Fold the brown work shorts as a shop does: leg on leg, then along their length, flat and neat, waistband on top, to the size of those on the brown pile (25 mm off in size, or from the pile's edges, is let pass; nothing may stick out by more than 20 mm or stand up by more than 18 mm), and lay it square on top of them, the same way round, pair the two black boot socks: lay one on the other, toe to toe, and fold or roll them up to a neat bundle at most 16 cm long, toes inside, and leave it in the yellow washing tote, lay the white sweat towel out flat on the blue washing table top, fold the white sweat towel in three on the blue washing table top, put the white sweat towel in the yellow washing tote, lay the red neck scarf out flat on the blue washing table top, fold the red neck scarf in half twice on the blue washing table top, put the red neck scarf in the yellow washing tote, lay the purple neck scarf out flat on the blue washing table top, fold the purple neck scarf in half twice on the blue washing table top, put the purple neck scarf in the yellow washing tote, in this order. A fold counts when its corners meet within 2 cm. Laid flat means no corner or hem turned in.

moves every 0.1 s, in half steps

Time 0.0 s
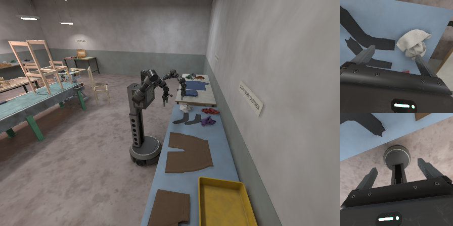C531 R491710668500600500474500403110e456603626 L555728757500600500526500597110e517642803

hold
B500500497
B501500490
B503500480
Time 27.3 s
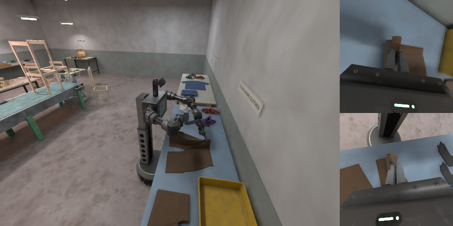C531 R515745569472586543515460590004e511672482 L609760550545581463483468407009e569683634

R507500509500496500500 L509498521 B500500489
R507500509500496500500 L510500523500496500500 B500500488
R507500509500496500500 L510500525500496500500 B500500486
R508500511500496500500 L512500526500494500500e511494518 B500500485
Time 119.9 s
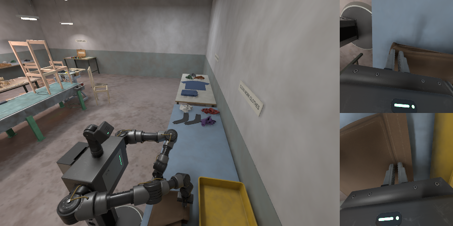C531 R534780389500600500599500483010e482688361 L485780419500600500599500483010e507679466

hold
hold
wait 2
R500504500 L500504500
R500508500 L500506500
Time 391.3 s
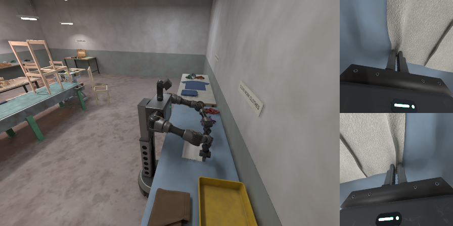C531 R595791504501600500597499475008e558687471 L610791567500600500403500525007e591686613

hold
hold
R498506500 L498508502
hold
hold
hold
R498508500
hold
hold
R498506500
hold
hold
R498508500 L498506502
hold
hold
R498506500
L498508502
hold
hold
R498508500
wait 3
R498506500
hold
hold
R498508500 L498506502
hold
hold
R498506500 L500508500
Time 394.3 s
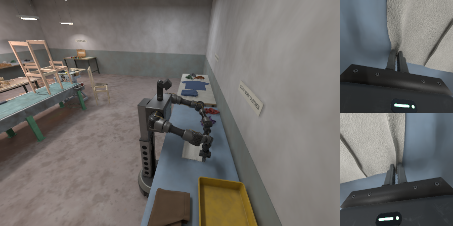C531 R595791504501600500597499475008e558687471 L610791567500600500403500525007e591686613

hold
hold
R498508500
L498506502
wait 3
R498506500 L500508500
hold
hold
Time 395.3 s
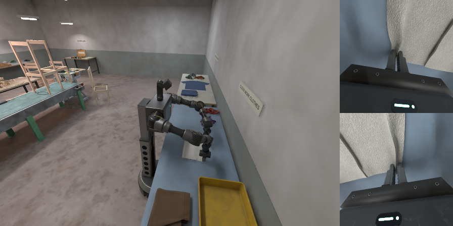C531 R595791504501600500597499475008e558687471 L610791567500600500403500525007e591686613

R498504500 L498506502
R498502500 L498504502
hold
R498502500 L500502500
R498500500 L500500500
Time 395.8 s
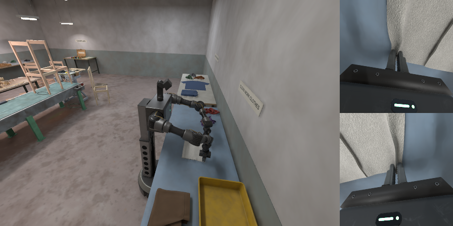C531 R595791504500600500597500475008e558687471 L610791567500600500403500525007e591686613

R498496500 L498496500
R496490501500500502500 L496490503
R496482503500500502495 L496484503
R492474503 L494476503
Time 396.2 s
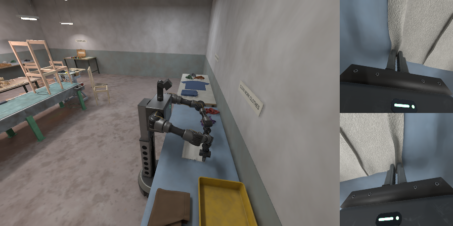C531 R594789504499600500597501475007e558685470 L609789567500600500403500525007e591685614

R488468504500500498500 L488468504500500498500
R483466505499500494500 L481466505499500494500
R477466506499500492500 L475466506499500492500
R471468507496500490500 L469468509498500490500
